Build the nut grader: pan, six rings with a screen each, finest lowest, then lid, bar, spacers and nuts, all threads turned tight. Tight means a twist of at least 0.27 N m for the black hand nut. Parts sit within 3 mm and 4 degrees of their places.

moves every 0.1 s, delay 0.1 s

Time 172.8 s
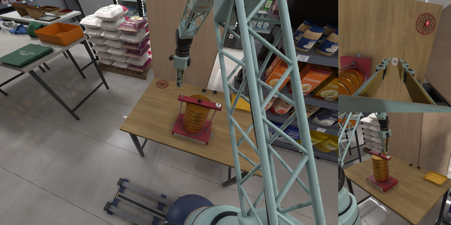C552 R520656449500600503534497594027e533497356

R499460457
R500459457
R500460457
R499459457
R499460457
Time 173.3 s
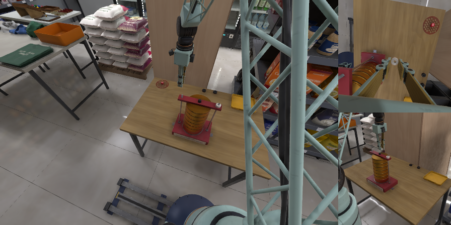C552 R519633424500600503534498594027e534471331

R500462456
R500466453
R499472451
R499481452
R499491457
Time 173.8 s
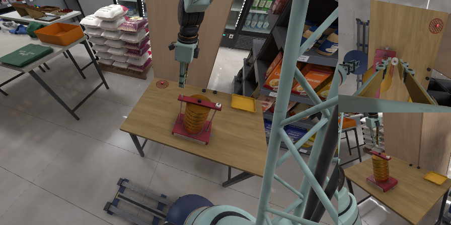C552 R519616400500600502535498594027e536455307

R499500465
R499505476
R500508488
R500507497
R500504500
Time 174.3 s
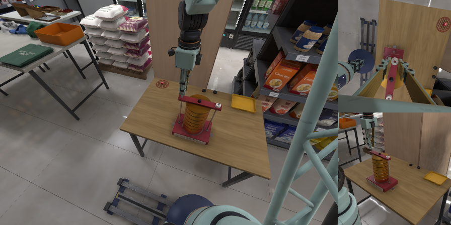C552 R518617387500600501534499594027e536452301

hold
hold
R500501500
R500503500
R500505500
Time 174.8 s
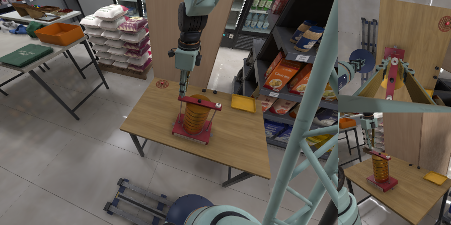C552 R518618387500600500534500594027e535452303

R500506500
R500505500
R500504500
R500504500
R500505500
